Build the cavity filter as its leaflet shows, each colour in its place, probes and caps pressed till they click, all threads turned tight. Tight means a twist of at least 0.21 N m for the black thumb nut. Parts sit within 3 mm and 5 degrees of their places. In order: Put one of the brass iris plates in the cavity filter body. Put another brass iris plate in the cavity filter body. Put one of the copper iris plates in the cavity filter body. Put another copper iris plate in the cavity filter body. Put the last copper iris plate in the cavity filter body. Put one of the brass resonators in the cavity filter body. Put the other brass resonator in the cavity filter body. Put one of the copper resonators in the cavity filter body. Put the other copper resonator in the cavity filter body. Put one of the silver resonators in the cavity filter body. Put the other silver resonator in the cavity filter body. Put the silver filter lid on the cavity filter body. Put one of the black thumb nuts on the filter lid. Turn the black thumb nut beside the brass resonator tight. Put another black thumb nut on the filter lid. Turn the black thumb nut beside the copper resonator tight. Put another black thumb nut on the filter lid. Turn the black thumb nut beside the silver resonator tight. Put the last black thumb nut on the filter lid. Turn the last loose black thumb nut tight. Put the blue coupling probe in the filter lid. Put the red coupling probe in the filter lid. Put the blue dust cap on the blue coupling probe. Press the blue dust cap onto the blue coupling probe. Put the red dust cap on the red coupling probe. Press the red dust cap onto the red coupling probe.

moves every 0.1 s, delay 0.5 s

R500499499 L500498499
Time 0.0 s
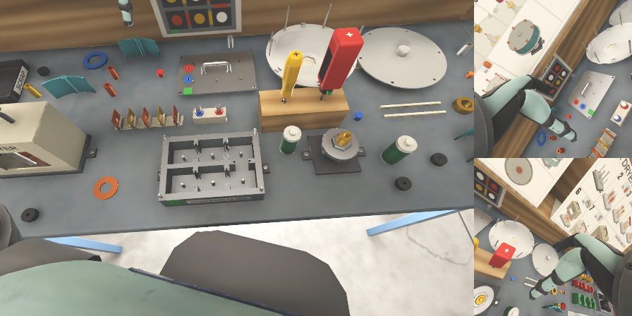C564 R556539328500600500523500597081t513490603i518589604m503590605e608508258 L455557346500600500477500403081t513510603i518411604m503410605e383537299 E514556

hold
R497500498500501503500
R493501497499502507500
R489503497497503511500e500501501
R484504497495504516500e500501501
R479503496494506521500e501503502
R475502495492508525500e502505502
R471500494490511530500e501504502
R468496494487514534500e502507503
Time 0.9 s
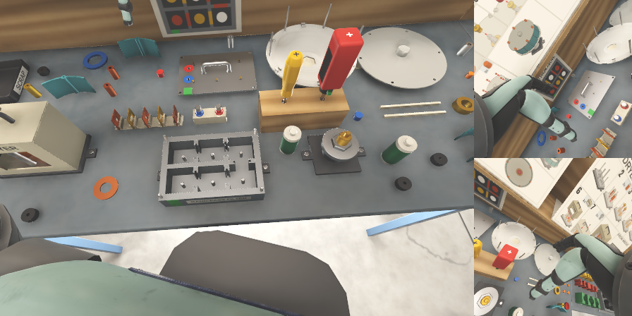C564 R554540328495600499525502597081t513490603i518589604m503590605e608509258 L455557346500600500477500403081t513510603i518411604m503410605e383537299 E514556

R467489494483517538500e502507503
R467483496479520542500e502507503
R468476500474523545500e502507503
R473469505469525547500e502509504
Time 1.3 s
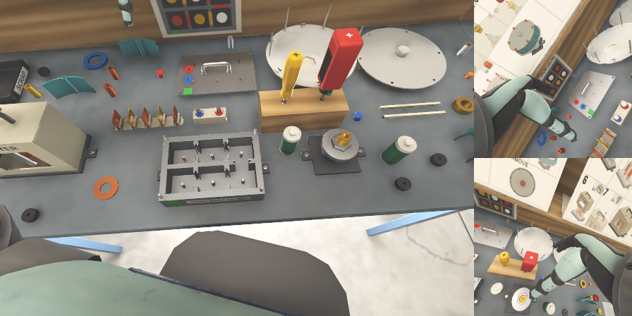C564 R544542326464593491530520593081t513490603i518589604m503590605e608510259 L455557346500600500477500403081t513510603i518411604m503410605e383537299 E514556

R480463511464527549500e502509504
R489460517459528551500e504510502
R500460523455528553500e505511501
R511463527452528554500e506514501 L501499498
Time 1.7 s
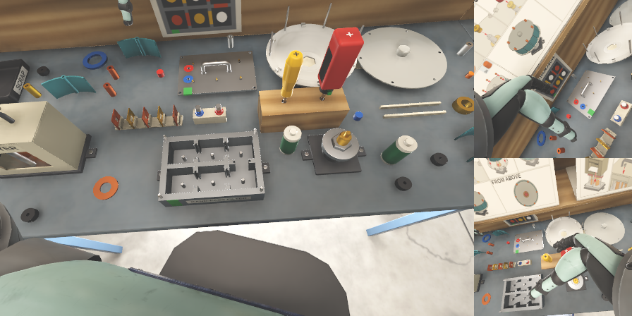C564 R528537324418555488529560574081t513490603i518589604m503590605e609512259 L455557346500600500477500403081t513510603i518411604m503410605e383537299 E514556

R521468528451526554500e507514499
R529477527451524554500e508512496
R535488523452523553500e509513494
R537499516453522551500
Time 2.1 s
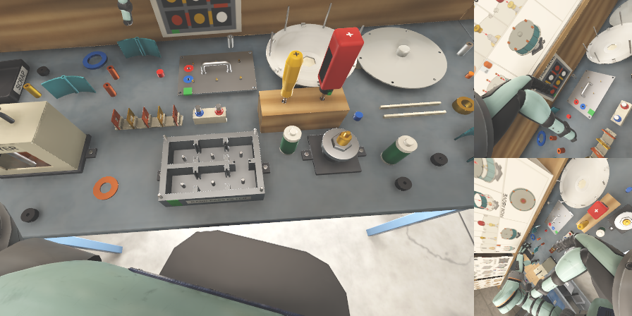C564 R518519331403485517489597523081t513490603i518589604m503590605e610515261 L455557346500600500477500403081t513510603i518411604m503410605e383537299 E514556

R537513509454521548500
R535525500455520543500e511512487
R531535492455520539500e512512485
R526542485456520534500e510510486
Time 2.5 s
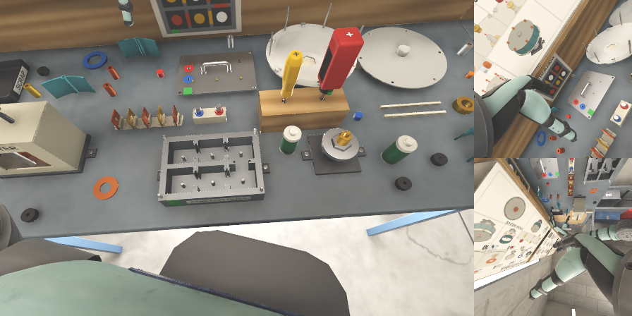C564 R527505345451457576419555479081t513490603i518589604m503590605e612520260 L456557346500600500477500403081t513510603i518411604m503410605e383537299 E514556

R520546477458519529500e508508487
R515548470459517524500e506506488
R512545465461516520500e506504487
R508541461464516516500e506504488
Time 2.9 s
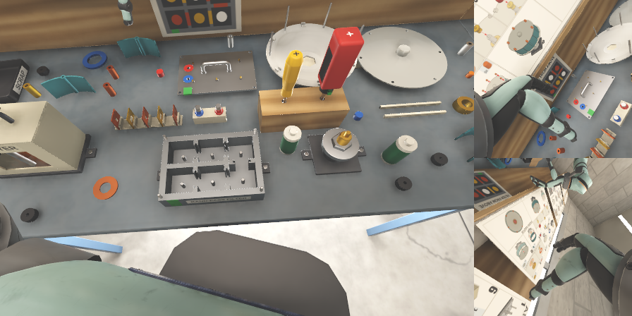C564 R545512351498506600403475500081t513490603i518589604m503590605e617525254 L456557346500600500477500403081t513510603i518411604m503410605e383537299 E514556

R506537459468514511500e504503490
R505531460471512508500e503503492
R504524462475510506500e502502493
R503519467479508504500e501501495
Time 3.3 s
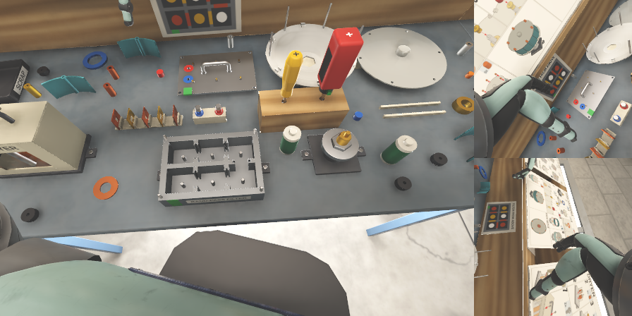C564 R555535341507568573430451552081t513490603i518589604m503590605e621529248 L456557346500600500477500403081t513510603i518411604m503410605e383537299 E514556

R502515472483506502500e501502497
R501510478487505501500e501501498
R501506485491503500500e500502501
R501502492495501500500e499501502
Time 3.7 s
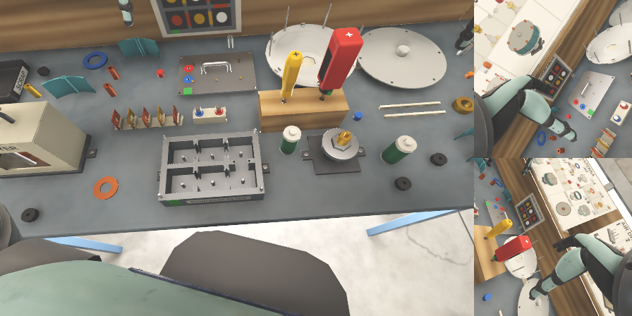C564 R558553322502595530453474584081t513490603i518589604m503590605e624530242 L456557346500600500477500403081t513510603i518411604m503410605e383537300 E514556

R500500496
hold
hold
hold
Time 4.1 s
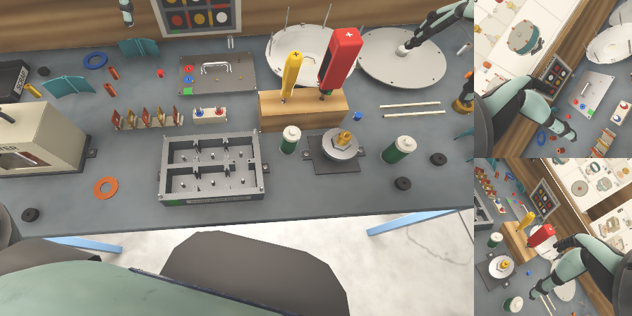C564 R559561309500600504463496593081t513490603i518589604m503590605e624530239 L456557346500600500477500403081t513510603i518411604m503410605e383537300 E514556

hold
R500498499
R500497499
hold
hold
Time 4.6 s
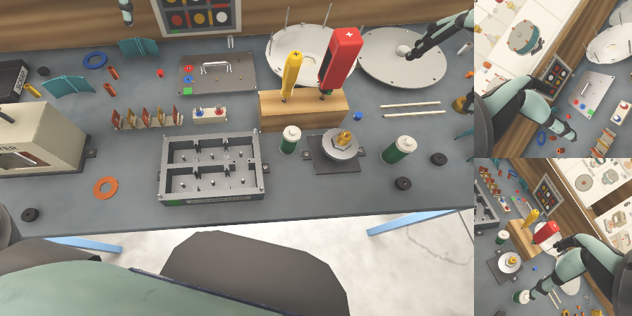C564 R559562307500600500464500593081t513490603i518589604m503590605e624530239 L456557346500600500477500403081t513510603i518411604m503410605e383537300 E514556

L499500499
L499507497
L499515496
R499498498 L499520496
L499521495
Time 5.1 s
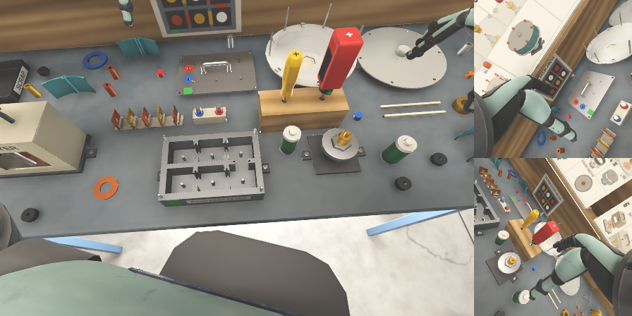C564 R559562307500600500464500593081t513490603i518589604m503590605e624530239 L456557346500600500477500403081t513510603i518411604m503410605e383537300 E514556

L499517496
R500499499 L499510497
L499504498
hold
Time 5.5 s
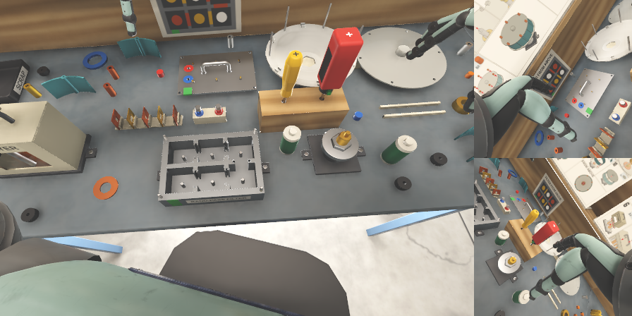C564 R559562307500600500464500593081t513490603i518589604m503590605e624530239 L455562345500600500477500403081t513510603i518411604m503410605e382539299 E514556

hold
hold
hold
hold
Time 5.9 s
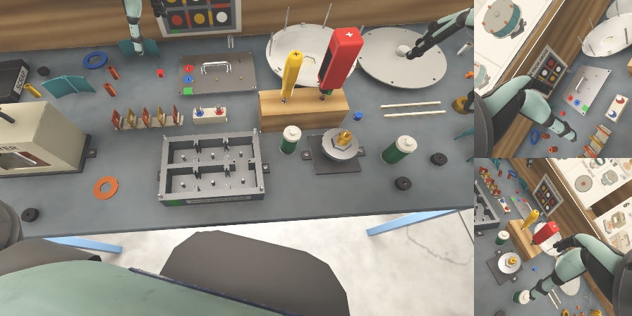C564 R559562307500600500464500593081t513490603i518589604m503590605e624530239 L455569344500600500477500403081t513510603i518411604m503410605e381542297 E514556

L500497498
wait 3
B500504504
B502514517
B503527534
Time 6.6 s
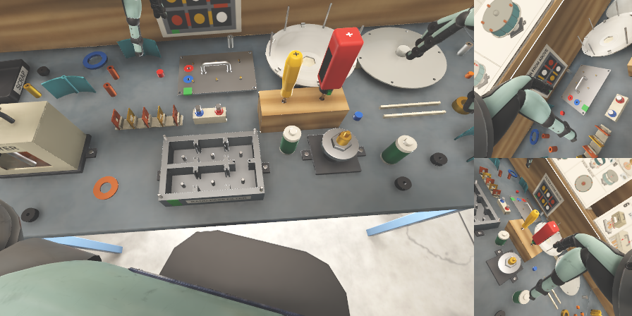C564 R559562307500600500464500593081t513490603i518589604m503590605e624530239 L455569344500600500477500403081t513510603i518411604m503410605e380542297 E514556

L492501502500501499500 B503540549
L490501502 B504548558
B504550561
B504547558
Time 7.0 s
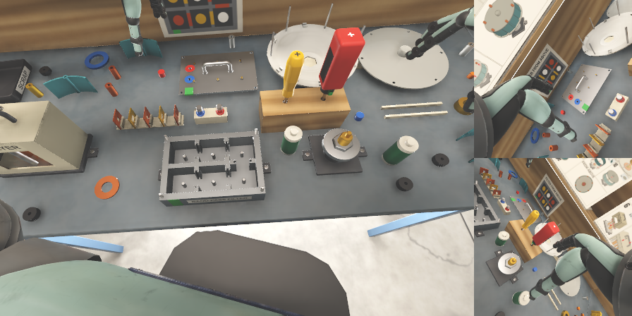C564 R559562307499600500464500593081t513490603i518589604m503590605e624530238 L455569344500600500477500403081t513510603i518411604m503410605e380542298 E514556

B503540549
B502528535
B501514518
hold
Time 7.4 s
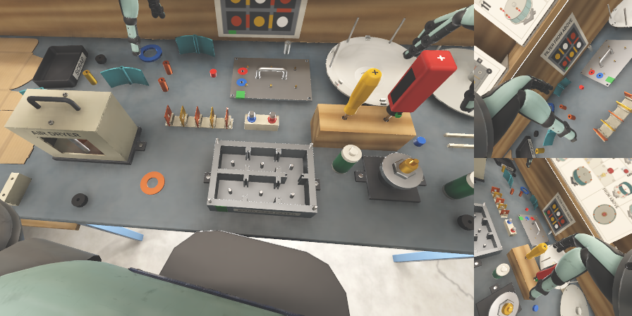C564 R558562307500600500464500593081t513490603i518589604m503590605e627530235 L454569344500600500476500403081t513510603i518411604m503410605e384542297 E514556

hold
hold
hold
hold
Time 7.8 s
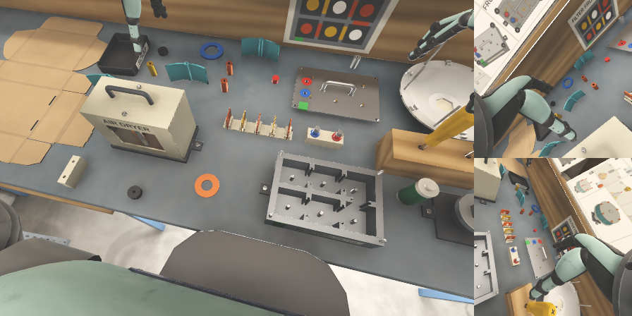C564 R560561306501600500464500593081t513490603i518589604m503590605e628530236 L456569344501600500476500403081t513510603i518411604m503410605e384541297 E514556

hold
hold
hold
hold
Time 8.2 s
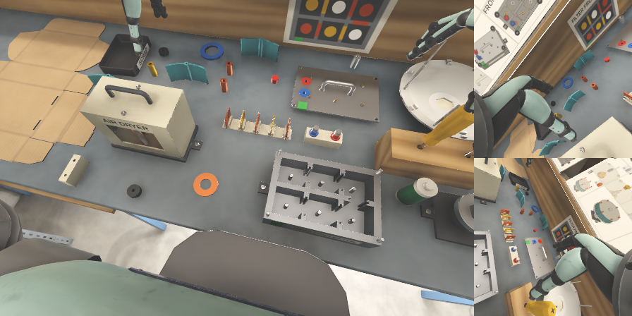C564 R559562307499600500464500593081t513490603i518589604m503590605e623530239 L455569344500600500476500403081t513510603i518411604m503410605e379542297 E514556

E488495
E462484
E433471
E417463
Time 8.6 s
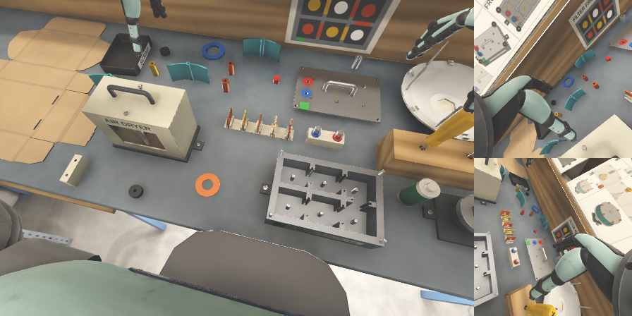C564 R559562307500600500464500593081t513490603i518589604m503590605e625530239 L455569344500600500476500403081t513510603i518411604m503410605e381542297 E514556

E421465
E446477
hold
hold
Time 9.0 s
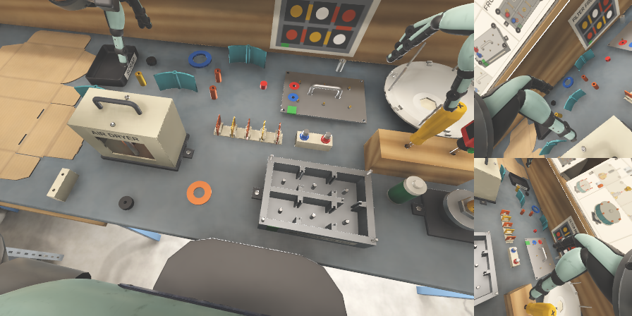C562 R552562311500600500456500590081t513490603i518589604m503590605e623531250 L445569340500600500485500401081t513510603i518411604m503410605e375542286 E508554

hold
hold
hold
hold
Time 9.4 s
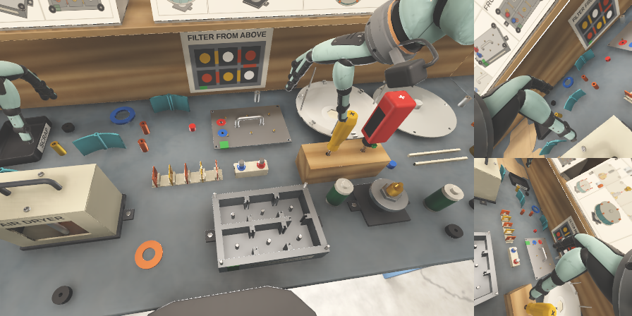C554 R526565323500600500431500572081t513490603i518589604m503590605e612533286 L415572318500600500515500401081t513510603i518411604m503410605e364545246 E491546

hold
B496506500
B489517500
B482529499
B476539499
B472545499
B470547499
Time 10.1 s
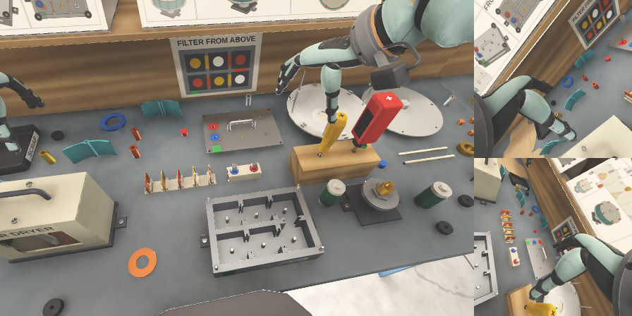C554 R524565324500600500429500571081t513490603i518589604m503590605e611534288 L413572316500600500517500401081t513510603i518411604m503410605e364545243 E490546

B471546499
B474541499
B479532499
B486521500
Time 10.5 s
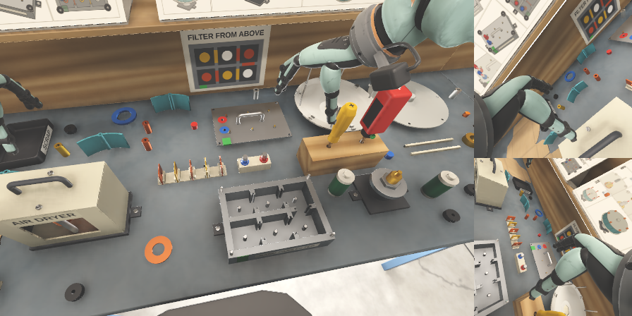C554 R523565323500600500429500571081t513490603i518589604m503590605e609533287 L412572315500600500517500402081t513510603i518411604m503410605e362544240 E489546

B494510500
hold
hold
hold
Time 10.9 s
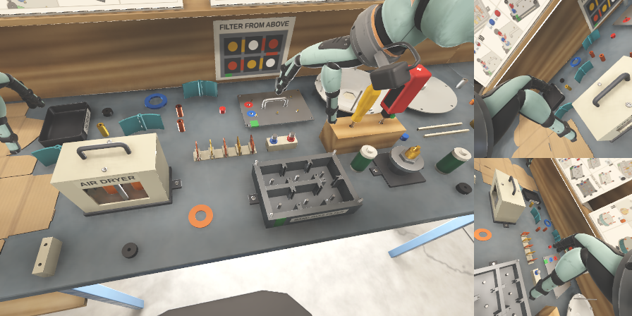C554 R524565324500600500429500571081t513490603i518589604m503590605e612534289 L414572317501600500517500401081t513510603i518411604m503410605e365545244 E490546

hold
hold
hold
hold
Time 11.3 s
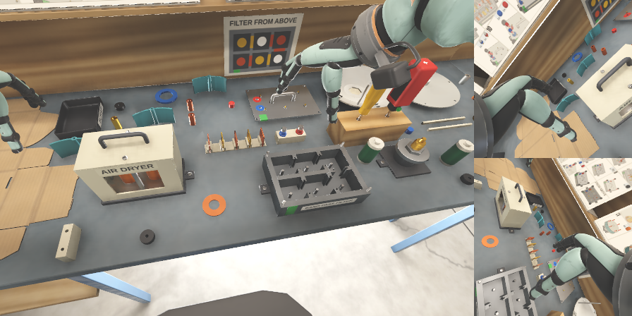C554 R524565325500600500429500571081t513490603i518589604m503590605e612534289 L414572317500600500517500401081t513510603i518411604m503410605e365545245 E490546

hold
hold
hold
hold
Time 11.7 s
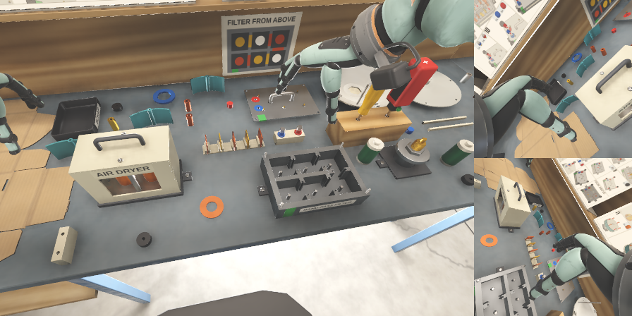C554 R524565324500600500429500571081t513490603i518589604m503590605e611533288 L413572316500600500517500401081t513510603i518411604m503410605e364545243 E490546

Ri501500500
Ri502500500m501500500
Rm502500500
hold
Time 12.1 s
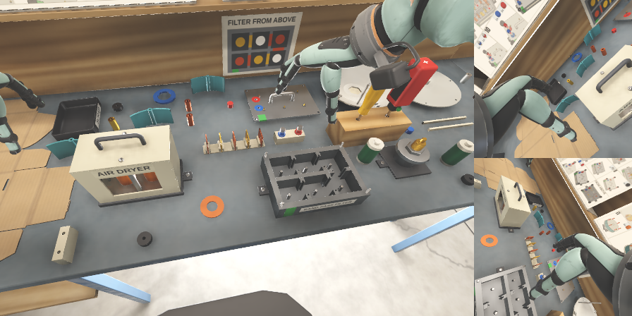C554 R524565324500600500429500571081t513490603i518589604m503590605e611534288 L413572316500600500517500401081t513510603i518411604m503410605e364545243 E490546

hold
hold
hold
R496509506500494500500t500502501i500495501m500498500
R491519513500488500500t500507501i500490501m500492500
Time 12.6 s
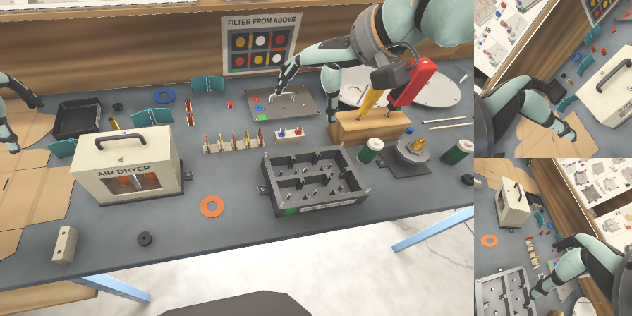C554 R524565324500600500429500571081t513490603i520589604m505590605e611534288 L413572316500600500517500401081t513510603i518411604m503410605e364545243 E490546

R489525518500485500500t500512501i500486501m500488500
R488528520501483500500t500512501i500488500m500488500
R487529520501483500500i500489500m500488500
R487529519500483500500t500506499i500489500m500488500
R487529519500482500500t500503498i500489500m500488500
R487529520501482501500t500507499i500488500m500488500
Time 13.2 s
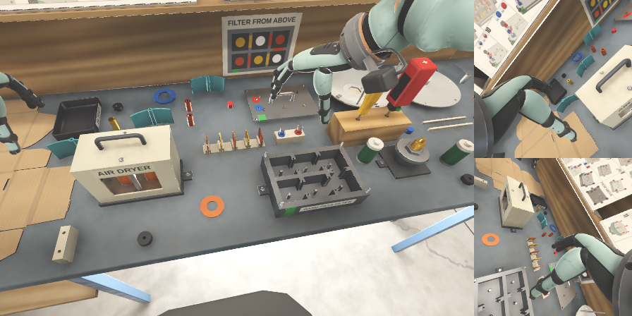C554 R522569327500600500423500564081t513491604i520584605m505587605e610537291 L413572316500600500517500402081t513510603i518411604m503410605e364545243 E490546

R487528520501483501500t500510500i500488500m500488500
R487528520501483500500t500511500i500494500m500488500
R487528520501483500500t500511500i500494500m500495500
R487528520501483500500t500511500m500495500
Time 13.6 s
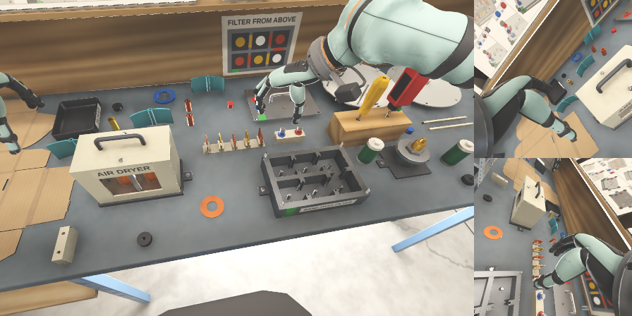C554 R516583336500600499409501542054t513504605i520569606m505572605e604549299 L413572316500600500517500401081t513510603i518411604m503410605e364545243 E490546

R488527519501483500500t500503500i500498500m500499500
R488526518501484500500t501512497i499492498m500491497
R491519514501487500500t500502500i500499500m500499500
R495511508501492500500t500507499i500497499m500497499
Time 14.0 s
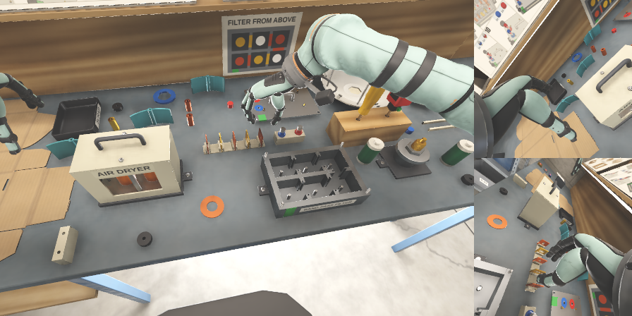C554 R510596346500600499401500515031t513513605i520556606m505557605e594561306 L413572316500600500517500402081t513510603i518411604m503410605e364545243 E490546

R498505503501496500500t502520493i499492497m499492497
Rt499500500i500502500m500501500
Rm500504501
Ri501507502
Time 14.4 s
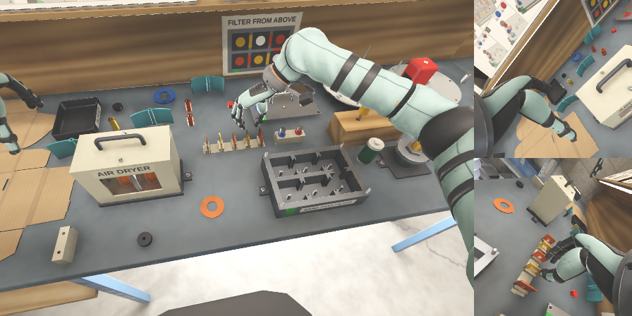C554 R504610355500600499401500489018t513522604i520552605m505553605e580570311 L413572316500600500517500402081t513510603i518411604m503410605e364545242 E490546

Rt500495502
hold
hold
hold
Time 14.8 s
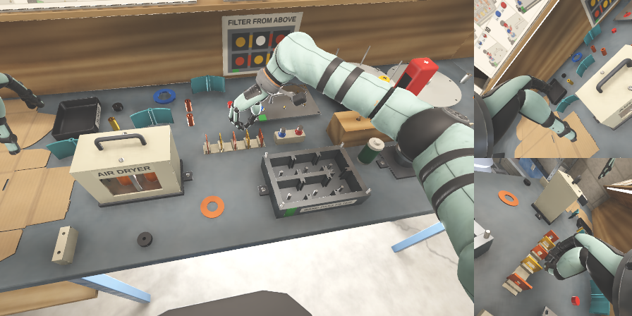C554 R503613357500600499402500481000t514536601i519546604m505546603e576572312 L413572316500600500517500401081t513510603i518411604m503410605e364545242 E490546

R504500493501501500500
R506502487501502500500
R505505489
R503508494
R502509498
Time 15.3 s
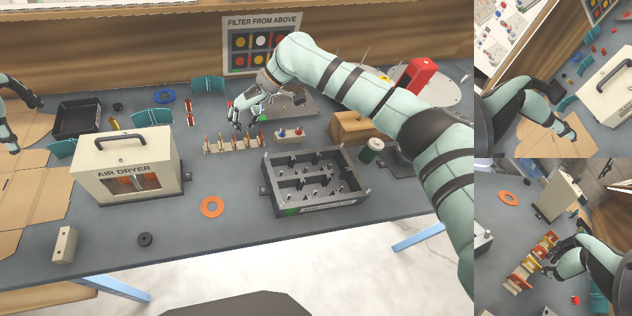C554 R503613357500600500402500481014t513526605i520553605m505553605e576572312 L413572316500600500517500401081t513510603i518411604m503410605e364545242 E490546

R501507499
R500503499
hold
hold
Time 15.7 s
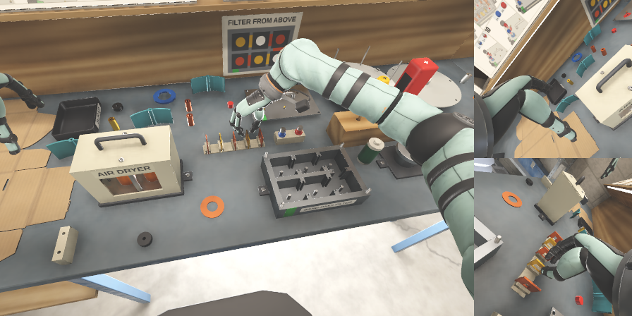C554 R504615354500600501401500483014t513526605i520553605m505553605e580573310 L413572316500600500517500401081t513510603i518411604m503410605e364545243 E490546

Rt500504500i500497500m500498501
R501499499t500506500i500495500m500496501
Rt500506500i500494500m500495500
Rt500506500i500494500m500494500
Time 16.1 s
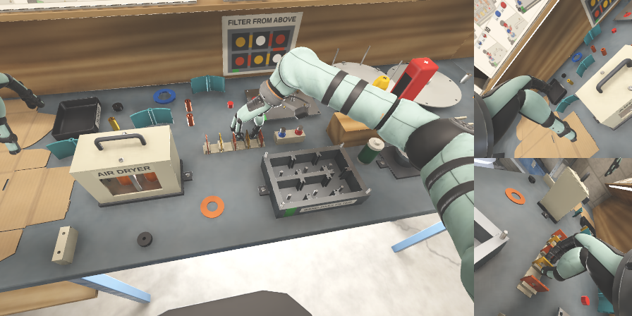C554 R505618354500600500401500483014t513526605i520553605m505553605e580575310 L413572316500600500517500401081t513510603i518411604m503410605e364545242 E490546

Rt500505500i500494500m500494500
Rt500505500i500494500m500495500
Rt500503499i500498499m500499499
Rt501508497i499497498m500498498
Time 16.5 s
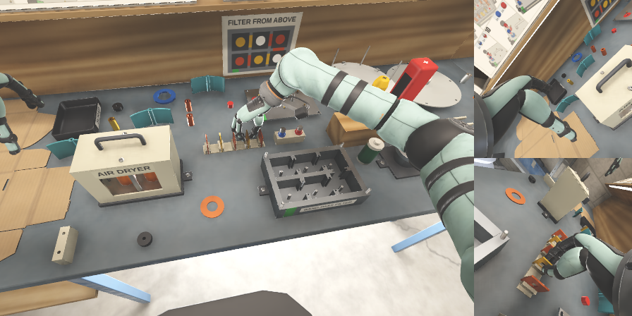C554 R505619354500600500401500483008t513529605i520550606m505550606e580575310 L413572316500600500517500401081t513510603i518411604m503410605e364545243 E490546

Rt501512495i498496498m500496497
Rt501513495i499497498
Ri499497498
Ri499497497
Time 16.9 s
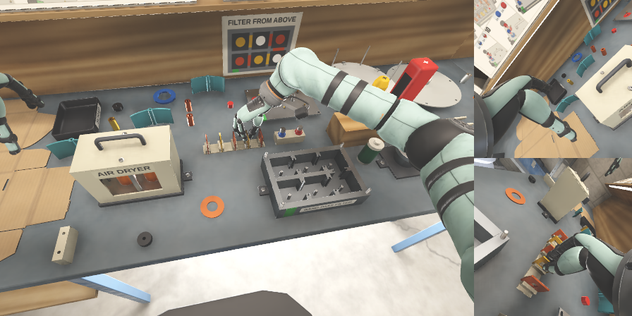C554 R505618354500600501401500483000t513532606i521545606m505545606e580575310 L413572316500600500517500401081t513510603i518411604m503410605e364545243 E490546

Ri499497498
hold
hold
R500490499
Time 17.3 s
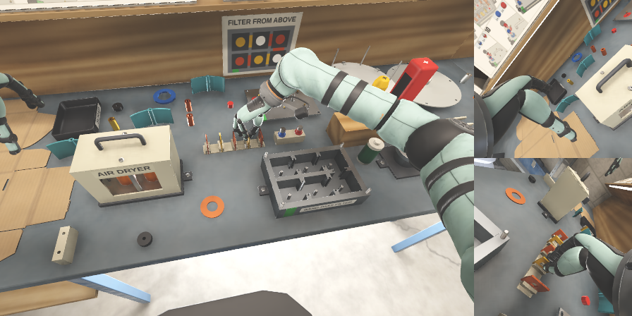C554 R505619354500600500401500483000t513533605i520543606m505545605e580575310 L413572316500600500517500401081t513510603i518411604m503410605e364545242 E490546

R501482499t501509497i499495498
R503479498m499497499
R506476496500498500500
R514472493499497500500
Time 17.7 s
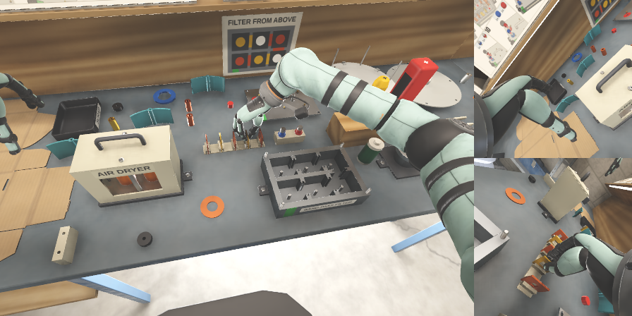C554 R505619354500600500401500483000t513534604i520545606m506545605e580575310 L413572316500600500517500401081t513510603i518411604m503410605e364545242 E490546

R522470490499496500500t501508497m500497498
R525472489500495500500
R525477490500496500500
R519483493499497500500i499496498
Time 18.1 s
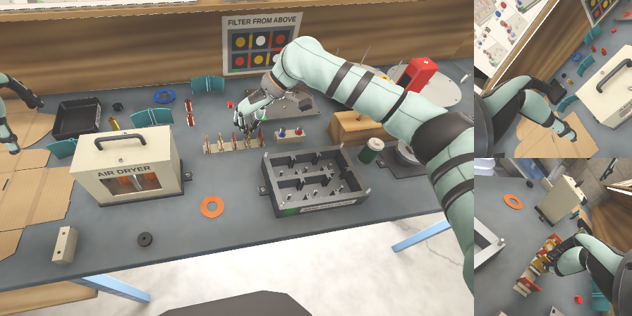C554 R505611353500600501402500482000t513534604i520545605m505546605e581572310 L413572316500600500517500401081t513510603i518411604m503410605e364545242 E490546

R511489495
R505494498
hold
hold
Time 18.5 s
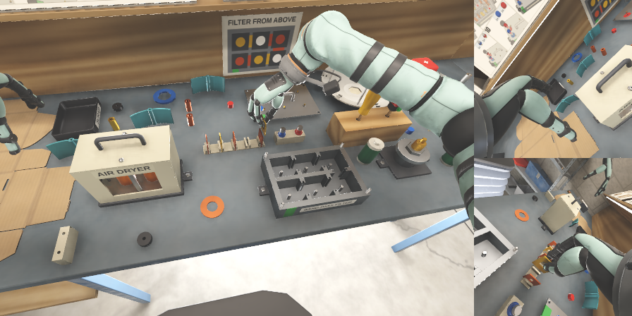C554 R514600349500600501403500477000t513534604i520545605m505546605e588566308 L413572316500600500517500401081t513510603i518411604m503410605e364545242 E490546

hold
B497500500
B491499500
R501498497 B487498500
